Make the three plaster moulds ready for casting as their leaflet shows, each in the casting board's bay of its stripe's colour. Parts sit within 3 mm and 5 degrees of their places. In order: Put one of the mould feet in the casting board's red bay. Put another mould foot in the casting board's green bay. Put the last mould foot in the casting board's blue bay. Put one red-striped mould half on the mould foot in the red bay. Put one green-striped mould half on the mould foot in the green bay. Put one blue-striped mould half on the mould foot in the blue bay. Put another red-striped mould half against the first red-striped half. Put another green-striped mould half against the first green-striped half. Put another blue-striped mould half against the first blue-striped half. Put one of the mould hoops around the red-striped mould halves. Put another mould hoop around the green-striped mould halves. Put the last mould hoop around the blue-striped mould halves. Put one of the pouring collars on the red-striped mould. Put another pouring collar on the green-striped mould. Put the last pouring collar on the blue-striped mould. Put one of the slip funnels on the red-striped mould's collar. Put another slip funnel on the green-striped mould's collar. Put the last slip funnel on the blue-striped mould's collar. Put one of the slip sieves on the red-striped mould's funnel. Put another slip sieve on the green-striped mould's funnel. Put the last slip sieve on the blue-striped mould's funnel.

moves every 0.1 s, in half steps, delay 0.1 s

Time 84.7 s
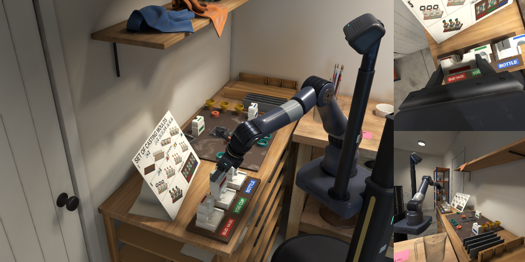C531 R518718527460588525543494590074e608652560

R503574446500498500500
R503578483
R500562502
R501542504
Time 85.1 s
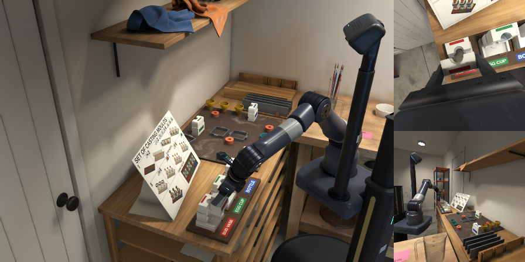C531 R518734517460588525542493590074e604660554

R502518502
R502506502
hold
hold
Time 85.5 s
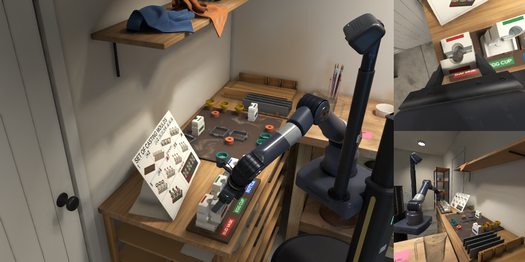C531 R518738517460588525542493590074e604660553

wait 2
R501498506
hold
R501496504
hold
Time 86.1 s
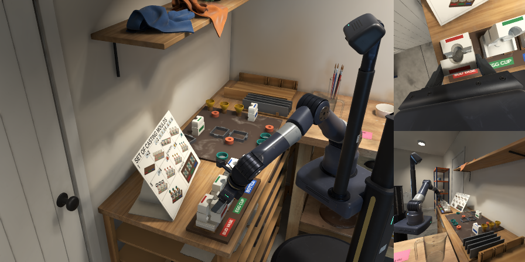C531 R518738518460588525542493590074e604660554

hold
R495508505502498500500
R491518508
R493516506
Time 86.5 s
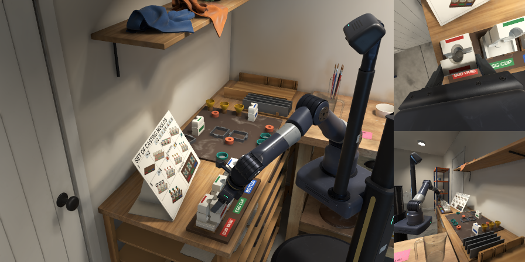C531 R517740518460588526541492591074e603662553

R498502502500500502500
hold
hold
R503498503
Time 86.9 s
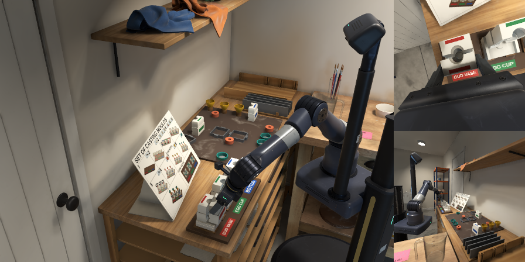C531 R516741518460588526541492591074e602662553

hold
R500504500
R500512498
R502514500497500503500
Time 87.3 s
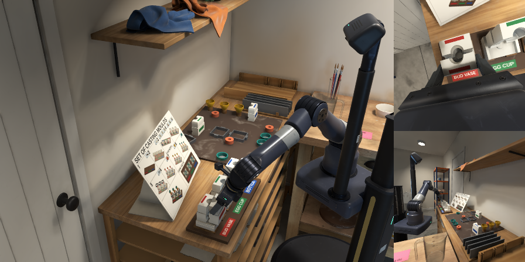C531 R516743518460588526541492591074e602663553

R503510503493500504500
R504506507491500504500
R504506507493500504500
R503502503495500503500
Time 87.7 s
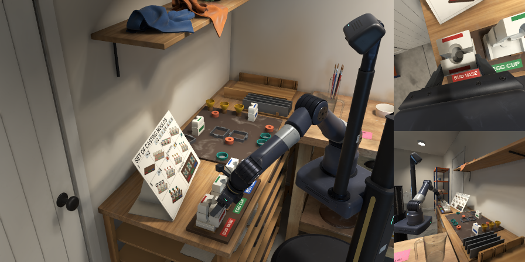C531 R517745519457588521542499591074e603660555

hold
hold
hold
R495498505
R488498509
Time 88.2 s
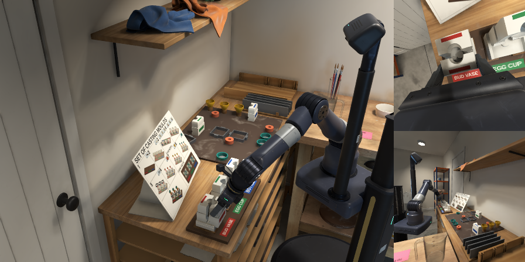C531 R516745519457588520542500591074e603660555

R488498509
R493498506
R497498503500500500500
hold
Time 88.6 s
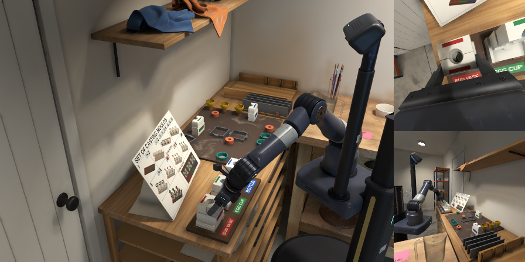C531 R514745520457588520542499591074e602661555

hold
hold
R502498502500500500518
hold
hold
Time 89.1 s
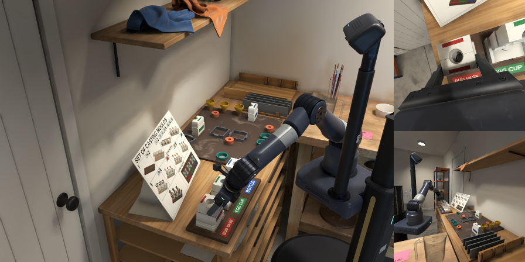C531 R514745520457588520542499591084e602661555

hold
hold
hold
R500480502
R501456504
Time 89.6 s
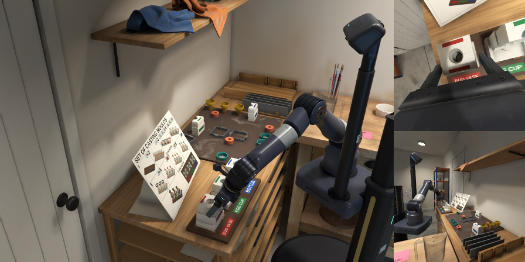C531 R514745520457588521542499591092e602661555

R500426510
R499408525
R496408556
R493422590500500498500
